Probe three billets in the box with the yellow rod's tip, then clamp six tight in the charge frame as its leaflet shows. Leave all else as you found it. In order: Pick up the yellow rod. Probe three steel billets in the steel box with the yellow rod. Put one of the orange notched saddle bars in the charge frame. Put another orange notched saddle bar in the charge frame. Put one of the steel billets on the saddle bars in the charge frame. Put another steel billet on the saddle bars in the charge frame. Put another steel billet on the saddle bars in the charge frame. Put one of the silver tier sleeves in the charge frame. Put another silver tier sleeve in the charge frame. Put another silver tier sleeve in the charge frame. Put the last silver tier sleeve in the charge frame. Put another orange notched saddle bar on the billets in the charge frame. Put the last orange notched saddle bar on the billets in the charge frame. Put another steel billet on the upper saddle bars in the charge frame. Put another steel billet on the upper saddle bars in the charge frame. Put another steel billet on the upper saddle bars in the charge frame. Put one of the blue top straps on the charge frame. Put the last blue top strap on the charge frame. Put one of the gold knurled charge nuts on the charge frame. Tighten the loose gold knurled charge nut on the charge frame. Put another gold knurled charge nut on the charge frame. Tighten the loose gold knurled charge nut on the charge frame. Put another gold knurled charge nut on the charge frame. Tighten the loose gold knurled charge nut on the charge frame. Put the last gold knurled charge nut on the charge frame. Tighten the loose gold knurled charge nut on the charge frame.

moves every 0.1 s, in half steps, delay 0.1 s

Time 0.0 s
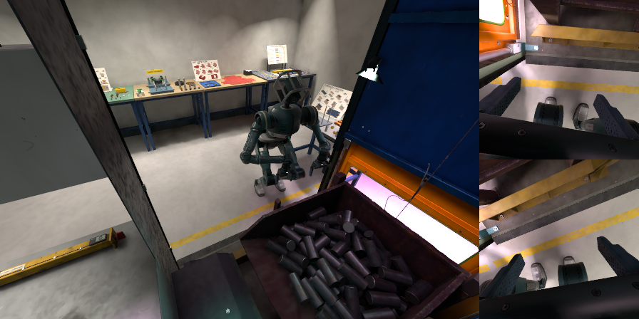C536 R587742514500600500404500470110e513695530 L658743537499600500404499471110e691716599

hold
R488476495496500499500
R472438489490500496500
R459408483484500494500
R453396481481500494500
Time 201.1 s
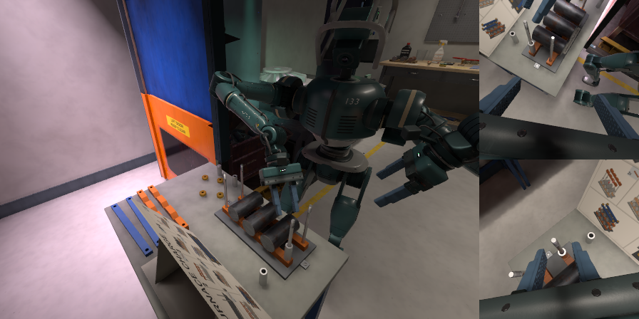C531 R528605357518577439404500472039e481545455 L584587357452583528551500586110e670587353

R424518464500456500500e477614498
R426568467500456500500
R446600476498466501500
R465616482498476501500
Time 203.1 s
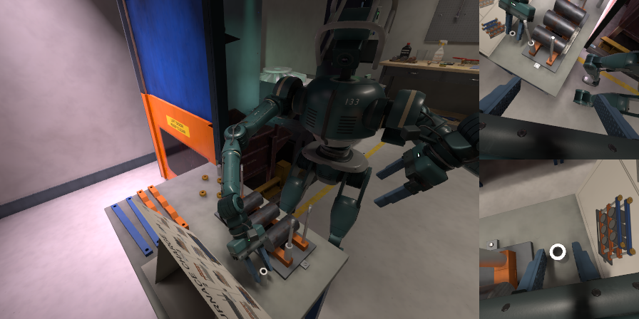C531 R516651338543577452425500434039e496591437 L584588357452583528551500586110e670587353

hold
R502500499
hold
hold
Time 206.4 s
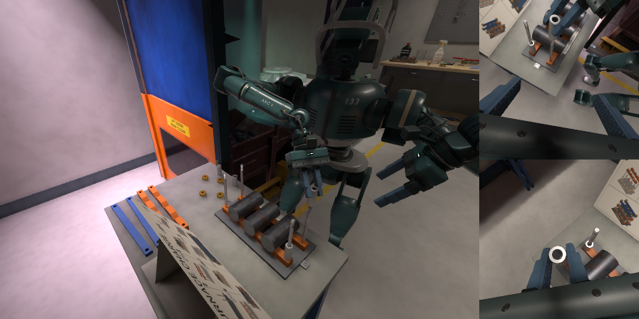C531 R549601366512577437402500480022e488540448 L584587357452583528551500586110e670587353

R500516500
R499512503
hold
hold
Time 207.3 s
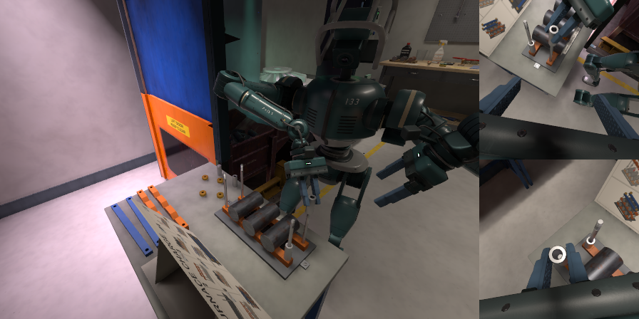C531 R549613366512577437402500480022e487548445 L584588357452583528551500586110e670587353

R501586502
R499586503501500502500e500560486
R499586503e505560485
R500578500e506556487
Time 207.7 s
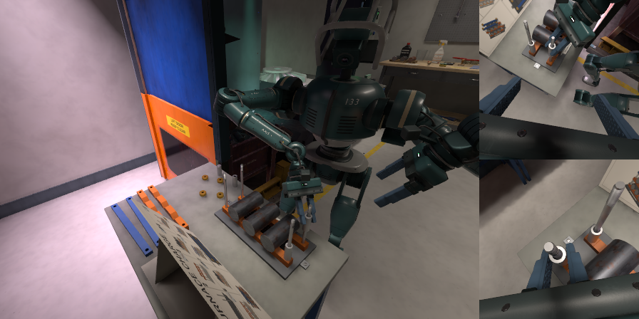C531 R549630366512577437402500480022e487559442 L584588357452583528551500586110e670587353

R501560502e503542493
R499540503500500500514
R500518500
R500504500
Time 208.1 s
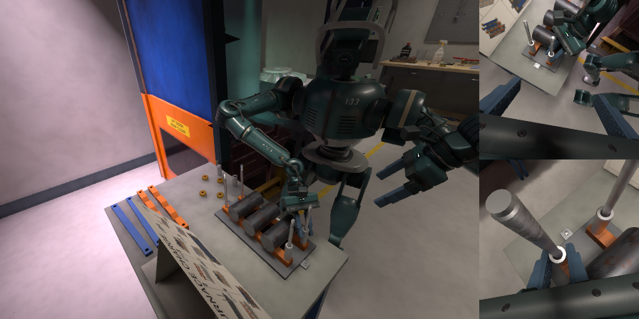C531 R549643366512577437402499480024e488568440 L584588357452583528551500586110e670587353

hold
hold
hold
R495474522
R493444540
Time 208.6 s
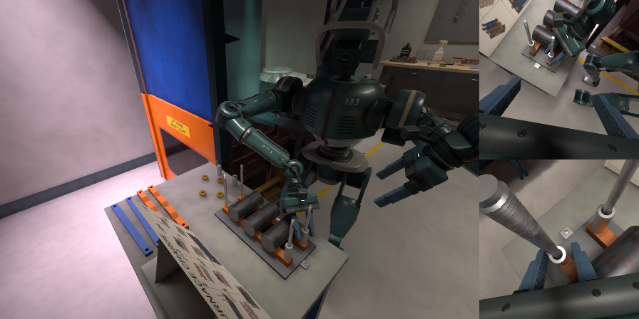C531 R549644366512577438402499480036e488569440 L584587357452583528551500586110e670587353

R491420537
R495410522e485426529
R497402509500500500500e496418524
R499398503e503420522
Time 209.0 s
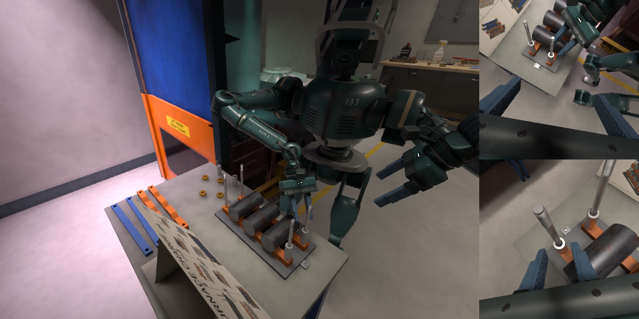C531 R548626373512577437402499480036e484553448 L584588357452583528551500586110e670587353

R500400500e505426523
R502406499e506434524
R499420498e506446524
R499438498e505464518
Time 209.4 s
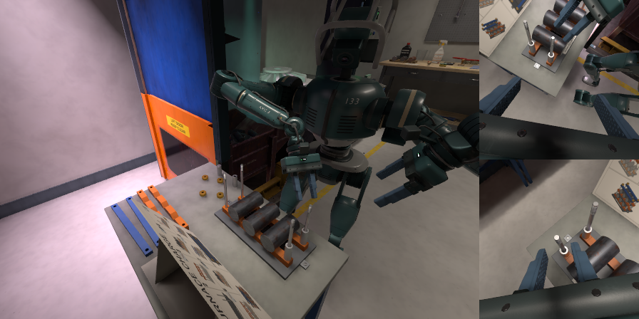C531 R548606374512577437402499480036e485539453 L584588357452583528551500586110e670587353

R499464498e502480511
Re502492503
hold
hold
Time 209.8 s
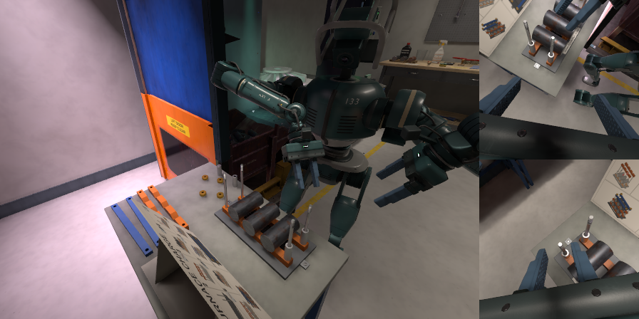C531 R548599373512577438402499480036e485537454 L584588357452583528551500586110e670587353

B500500499
B499501493
B497501481
B495502468
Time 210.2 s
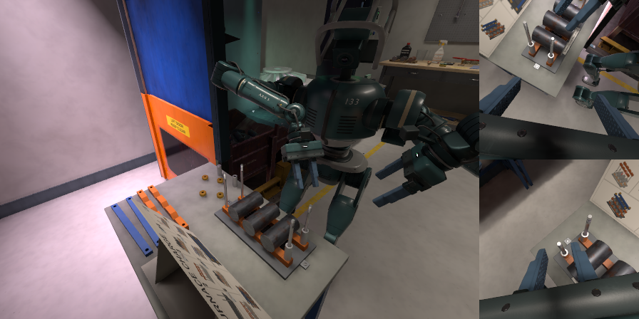C531 R547599374511577437402499482036e485537455 L583588357452583529552500586110e669587353

B494503455
B492504445
B491505436
B490505429
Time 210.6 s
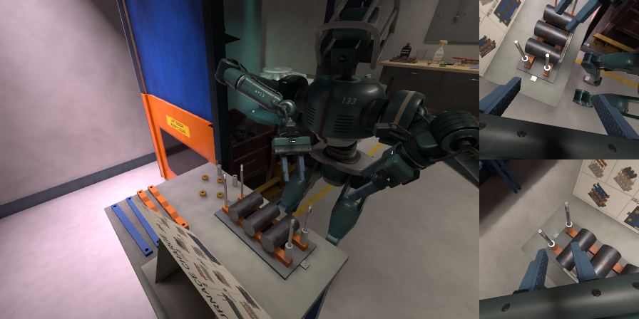C531 R536599386501577436400499498036e489537477 L568588363458583537565500576110e652587344

B490505425
B489505423
B489506424
B490506429
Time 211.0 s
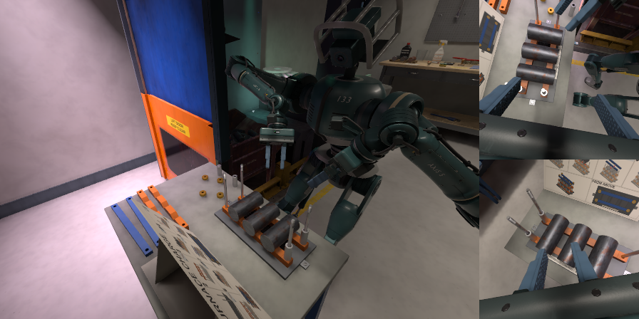C531 R524599404486577438402499521036e499537503 L550587375467583545581500559110e628587337

R502500499 B491505435
B492504442
B493503452
B495502464
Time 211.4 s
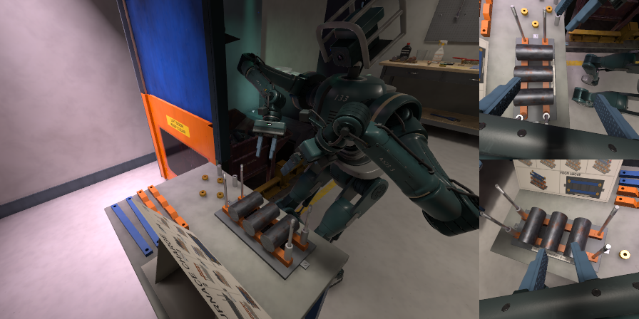C531 R518599420476577441407499537036e511537522 L539587386475583550590500544110e609587336

B497501477
hold
hold
hold
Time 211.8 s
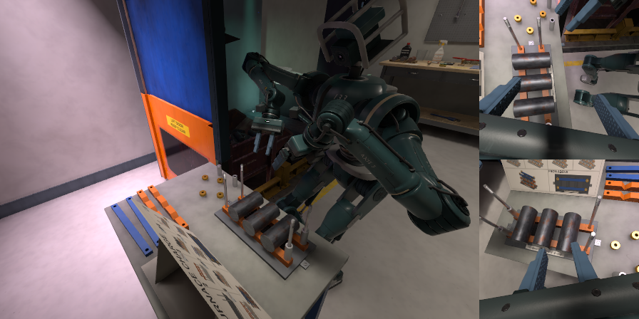C531 R517599424473577442409499541036e514537526 L537587389477583551591500541110e604587336

R487530528500504500503 B500500499
R471560557500508500500
R460580578500510500500
R460586581500510500500e498558573
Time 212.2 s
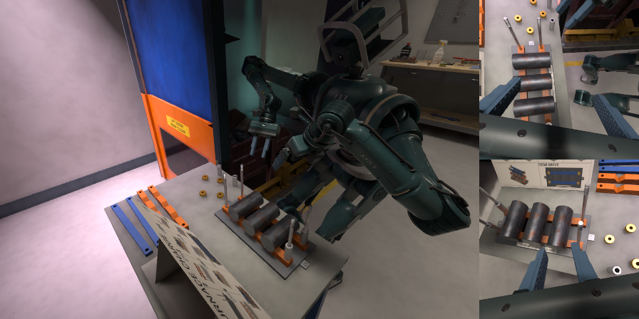C531 R512610434470577443411499545036e512544535 L536587390477583551591500540110e604587336

R459590584500510500503e504560576
R459590587500510500503e511562576
R458588585500512500500e517560573
R460586581500512500500e521556565
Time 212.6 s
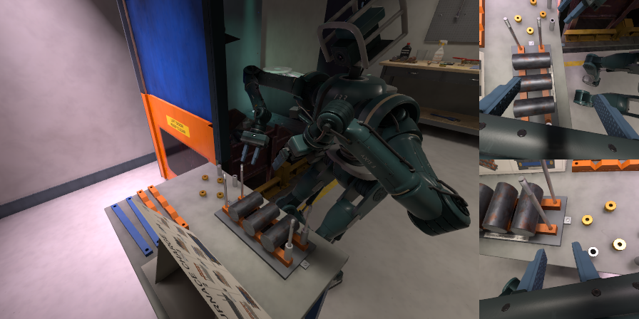C531 R503629452467577445415500552039e514557550 L537587389477583551591500540110e604587336

R465574571500508500500
R476554554500506500500
R486528530
hold
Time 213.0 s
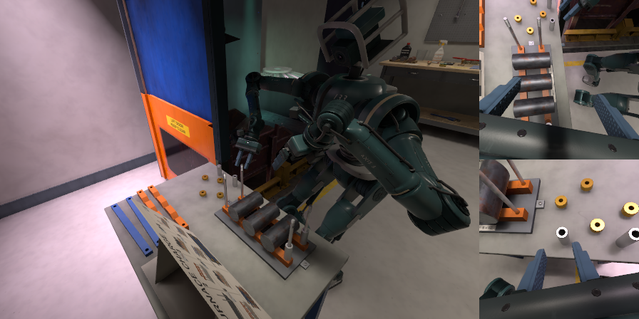C531 R497640463464577447417500556039e518564559 L537587390477583551591500540110e604587336

hold
hold
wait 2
R501500497
hold
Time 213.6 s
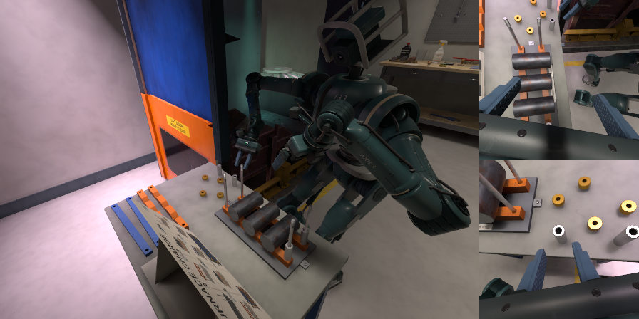C531 R497640463464577447417500556039e518564559 L537587389477583551591500540110e604587336

hold
hold
R482518480
R466534463
R465546458
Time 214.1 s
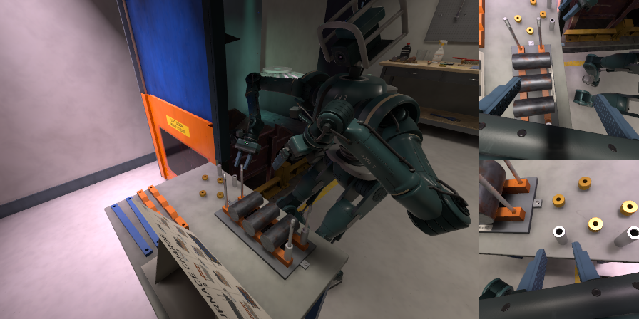C531 R496642461464577447417500556039e517565557 L537587390477583551591500540110e604587336

R474546464
R484538475
R489524483500500500461
R495512492e495504484
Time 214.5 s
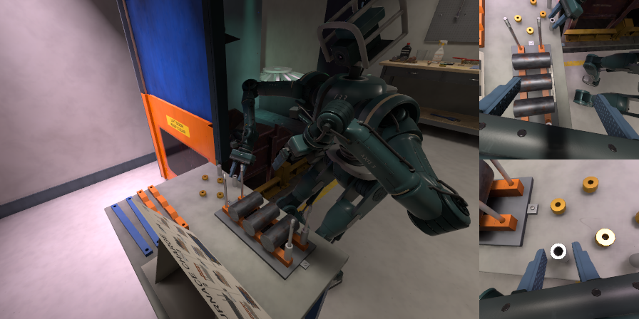C531 R490651453464577447417500556038e513572547 L537587389477583551591500540110e604587336

R496504498e497498492
Re500500500
hold
hold
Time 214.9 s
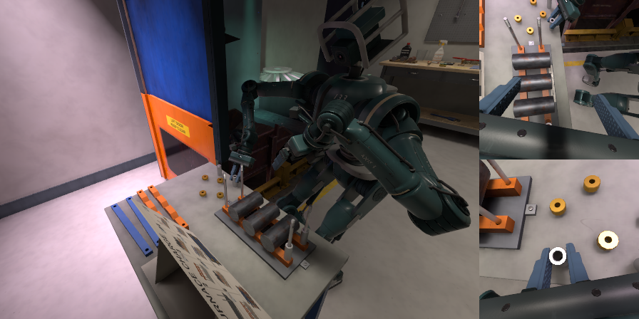C531 R489652452464577447417500556022e512572546 L537587389477583551591500540110e604587336

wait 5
R499500503
hold
hold
hold
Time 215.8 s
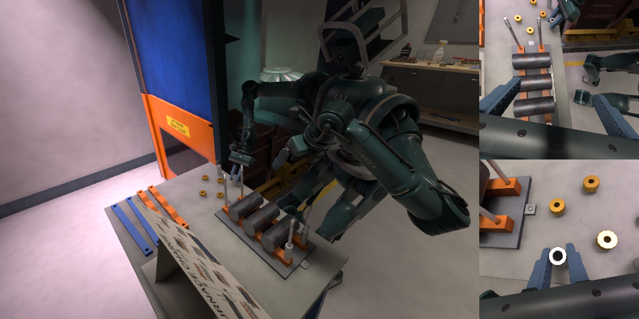C531 R489652453464577447417500556022e512572547 L537587389477583551591500540110e604587336

R500480500 L517500486500494500500
R501456497 L537502473500486500500
R498424487498494501500e498438494 L549500466500482500500
R496408476500490500500 L549500466500482500500
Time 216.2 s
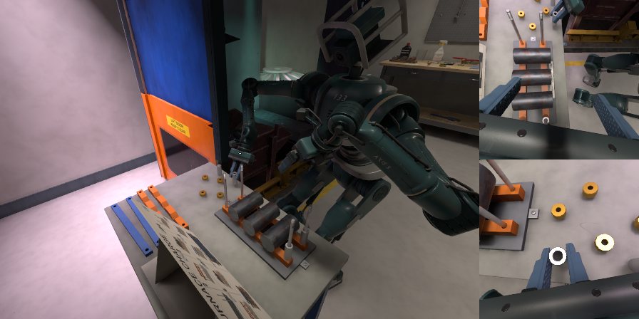C531 R489646452464577447417500556022e512569547 L542588386474583550589500546110e611585335

R494416473500488500500 L539500472500484500500
R499436472500486500500 L530500483499490498500e590402503
R497446473500486500500 L525500484499492498500e581388514
R494444473500486500500e503462486 L526500481500490500500e578398528
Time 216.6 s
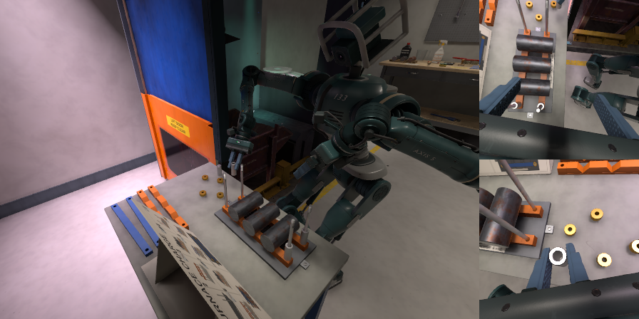C531 R489629446470577443411500547022e513550543 L550588380470583546583500555110e637562335

R493426464500482500500e506458484 L535500473501486502500e584406541
R492404451498474501500e508450476 L546500468500482500500
R490396433499466503500e500470467 L551500462500480500500
R488406419500460500500 L553500461501480502500
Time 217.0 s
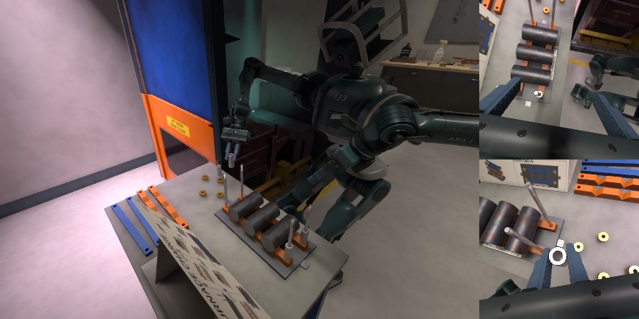C531 R487610436480577439405499530022e514543538 L559588373463583542576500566110e654544345

R486432406500452500500 L550502463500482500500
R486452394498444501500 L550502463500480500500
R490478401498448501500 L552502463502480499500
R491496420498458501500 L554502462502480499500
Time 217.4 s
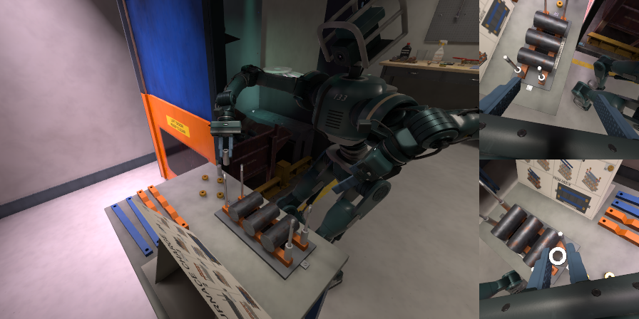C531 R485599415505577436400500493022e509553521 L570588365457583537565500576110e668540358

R494502454498476501500 L552500463499482498500e548506548
R496502483 L549500466499482498500e543528536
L542500470500484500500e536540526
R498500501500500500500 L536502474500488500500e528536520
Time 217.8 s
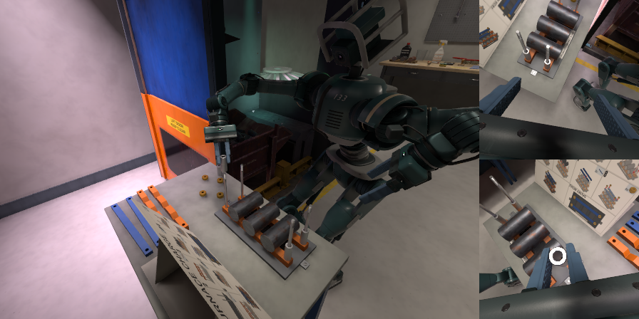C531 R484600409512577437402500482022e508557513 L580588358453583531555500584110e678544366

L521502484499492498500e518522512
hold
hold
R501500494501500502500
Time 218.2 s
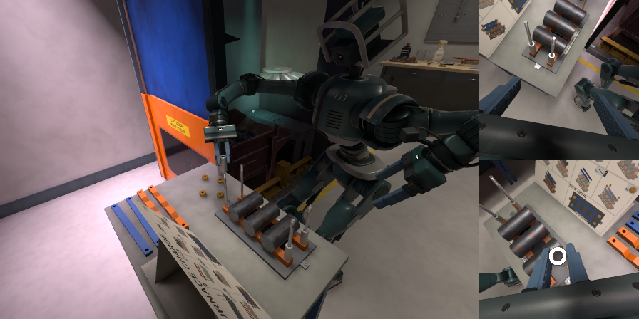C531 R484600409512577437402500482022e508557512 L583588356452583529552500586110e680547368

R502502489
R503506491e502494492
R501510497
R500514500
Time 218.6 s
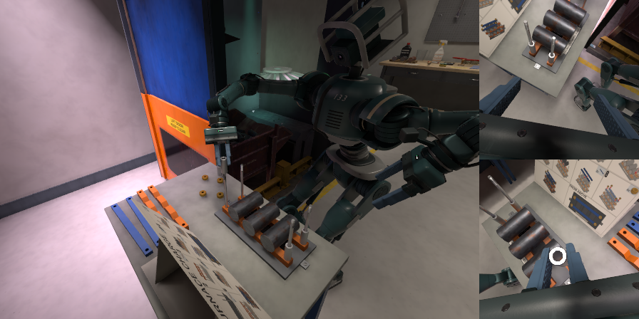C531 R485601407512577437402500482022e509557511 L583588356452583529552500586110e679547368

R500516500
R501512502
hold
hold
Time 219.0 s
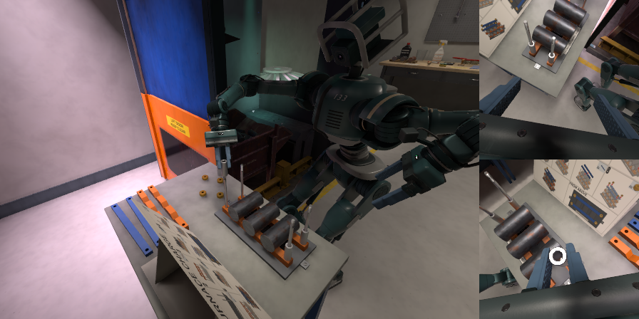C531 R485603407512577437402500482022e508558511 L583589356452583529552500586110e679547368

hold
R500534500
R500570500
R500588500e498546497
R501586502e501540497
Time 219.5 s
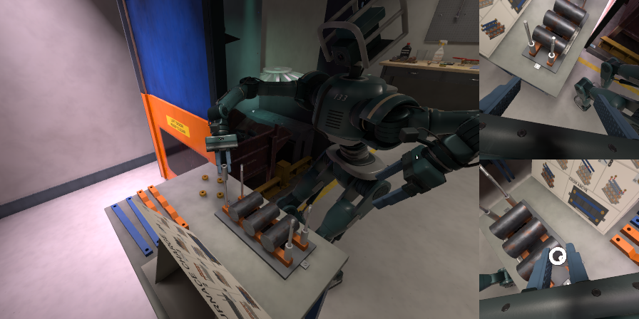C531 R485613407512577437402500481022e508565511 L583589356452583529552500586110e679547368

R501586502e501546494
R501586502e502546489
R501586502
R501578502
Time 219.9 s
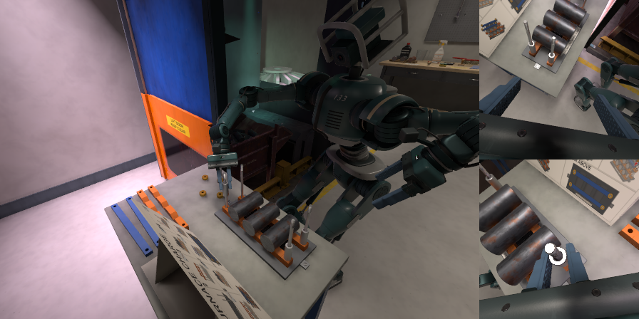C531 R484631407512577437402500481022e509574509 L583588356452583529552500586110e679546368

R501562502
R501540502501500502513
R501520502
hold
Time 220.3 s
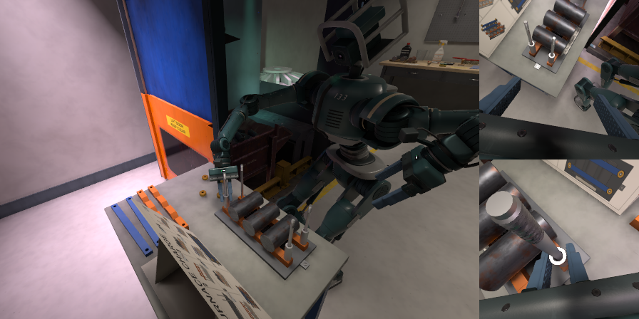C531 R485643407511577437402499482029e510581507 L583589356452583529552500586110e679546368

R500500500
hold
hold
R496468527
R490444554500506500503e486452566
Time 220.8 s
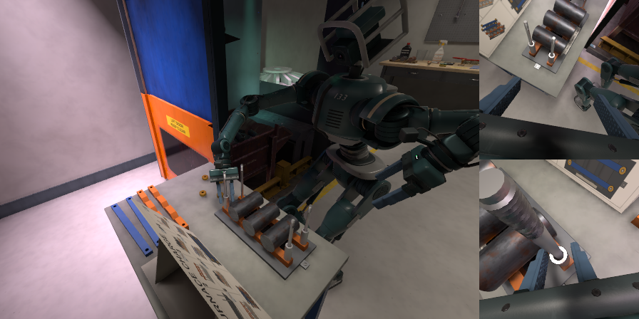C531 R485643408511577437402499481035e509579510 L583589356452583529552500586110e680546368

R485450576500528500500e486432585
R493478584500546500500e495424587
R496494574499548498500e503422567
R499502558499542498500e506430534
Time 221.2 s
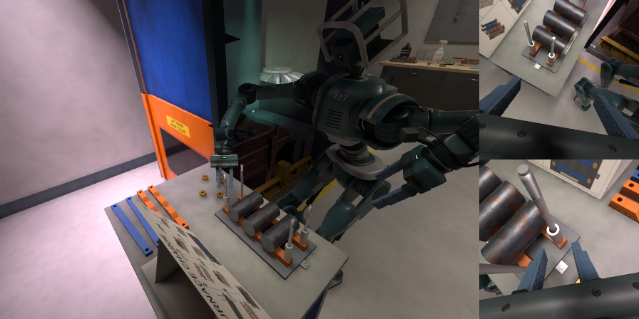C531 R482635424496577436400498505038e508564526 L583588356452583529552500586110e679546368

R498504549499538498500
R498502549499536498500e509446513
R500506550501534497500e507482529
R498506549501534497500e505524552
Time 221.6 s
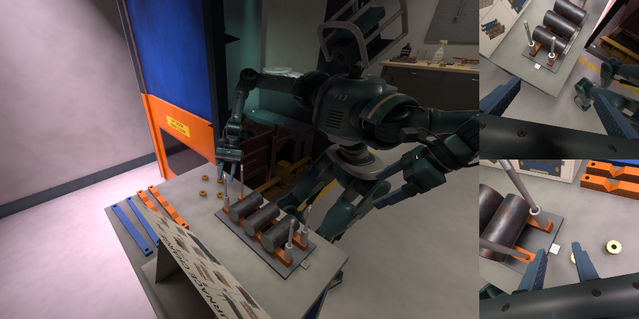C531 R482636435479577439405499532038e509554531 L583589356452583529552500586110e679547368

R496504548502536499500e506540556
R494506564502546499500e511544564
R493506581500558500500e515542564
R494508593498564501500e519540562
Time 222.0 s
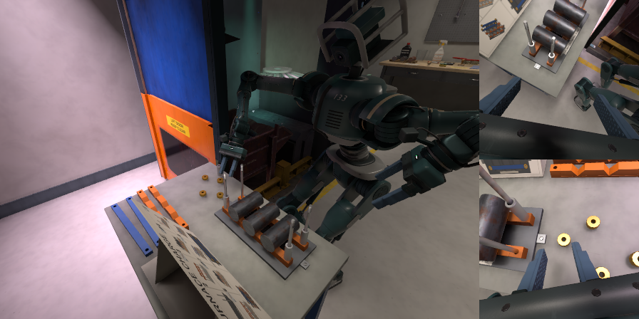C531 R481637448462577449419500559038e511563544 L583589356452583529552500586110e679547368

R495506594498564501500e518530550
R497508595500564500500e515522538
R498508592502562499500
R498508580500554500500
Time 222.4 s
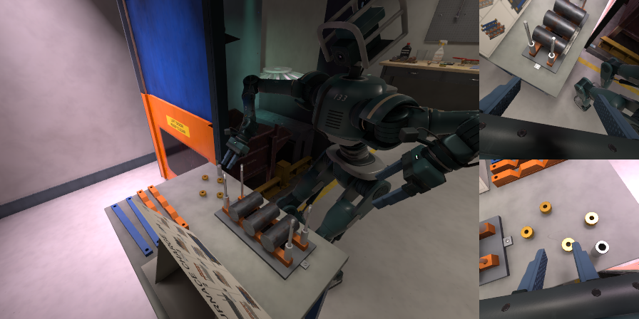C531 R480638468443576471455500589038e515568554 L583589356452583529552500586110e679547368

R500506562500542500500
R500504536502526499500
hold
hold
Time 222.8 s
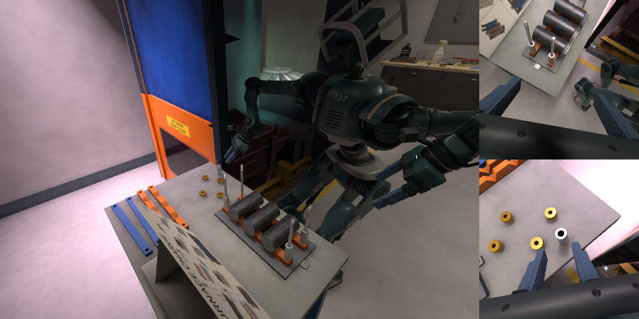C531 R480639479437577487480500598038e516570556 L583588356452583529552500586110e679547368

R500500500
hold
R483518499
R462538496
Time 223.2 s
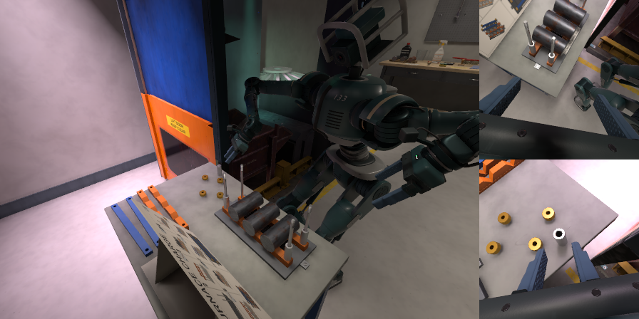C531 R478640479437577487480500598038e516570556 L583588356452583529552500586110e679547368

R453550495e490518478
R457550492e489518472
R468540495
R479528497500500500462
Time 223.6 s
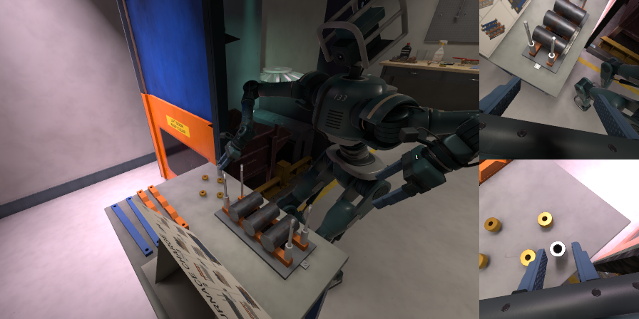C531 R470649477437577487480500598038e514573552 L583588356452583529552500586110e679547368

R489514498
R496506498
hold
hold
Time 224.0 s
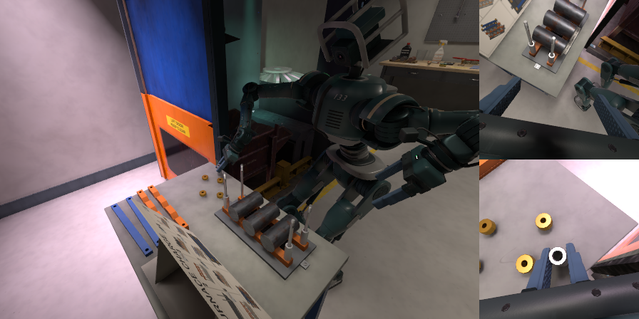C531 R468652477437577487480500598022e514575550 L583589356452583529552500586110e679547368

hold
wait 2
R500478500
R501454497
R505422485498502501500e499460506
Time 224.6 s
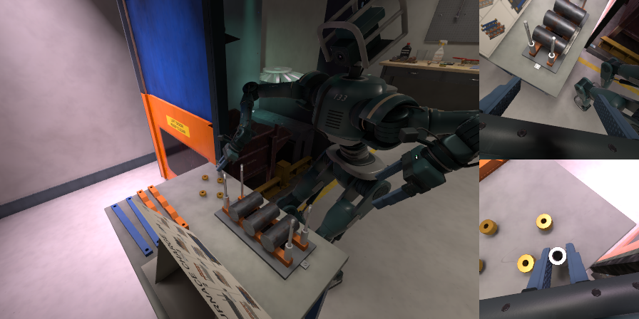C531 R468648477437577487480500598022e514573551 L583589356452583529552500586110e679547368

R515404471498504501500e493454490
R523394454500506500500e489450472
R528392441500508500500e484448458
R531390434500508500500e484446446
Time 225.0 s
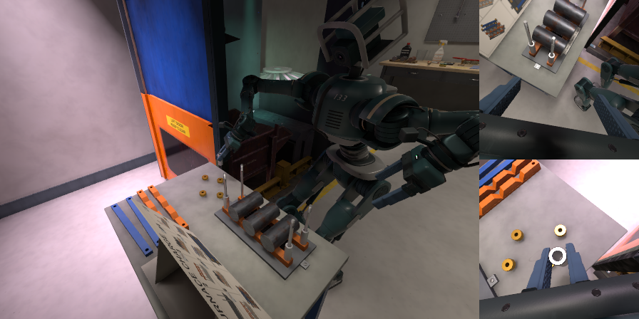C531 R473626468437577489484500599022e512563546 L583589356452583529552500586110e679547368

R534394435500508500500e487446439
R538400430500510500500e488450427
R541410423500512500500e491454413
R546428410500512500500e494460396
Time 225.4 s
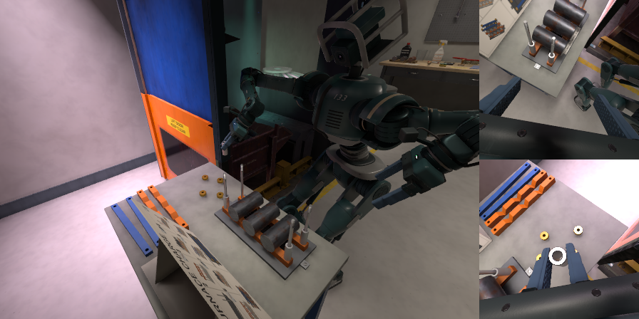C531 R480608456436577493490500599022e510554536 L583588356452583529552500586110e679547368

R553446401500514500500e501468380
R556470396500514500500e508482373
R556488396500514500500e517494372
R546500413500512500500e521502393
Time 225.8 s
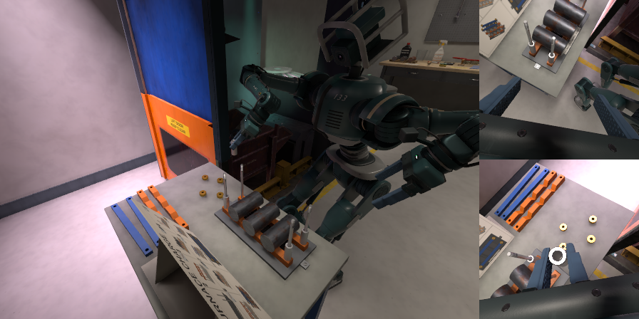C531 R493598432436577501502500600022e511548505 L583589356452583529552500586110e679547368

R537504435498508501500
R520504465498504501500
hold
hold
